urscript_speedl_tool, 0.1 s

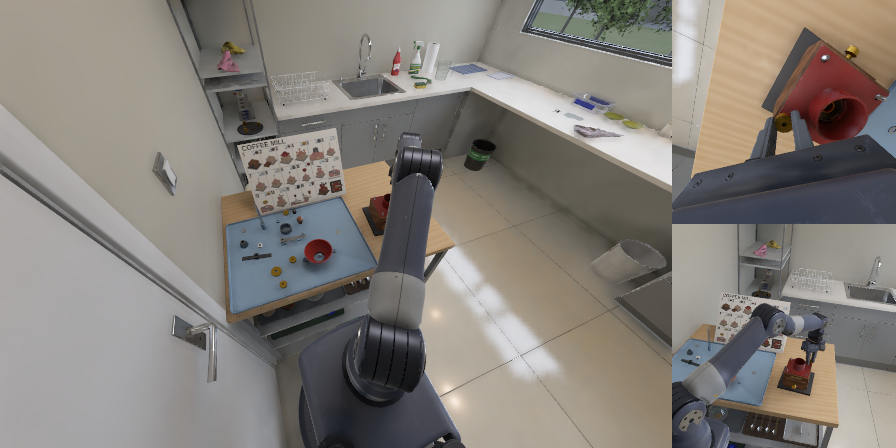R 254 639 714, 0 100 -1, -48 -1 -88, 23. Base. Camera 748, 0 76 64, 100 0 0

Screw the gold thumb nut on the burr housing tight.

speedl(in_tool([-0.004, -0.003, 0.001, -0.02, 0.00, 2.04]), a=5)
rq_move(224)
set_base([0.000, 0.000, 0.00])
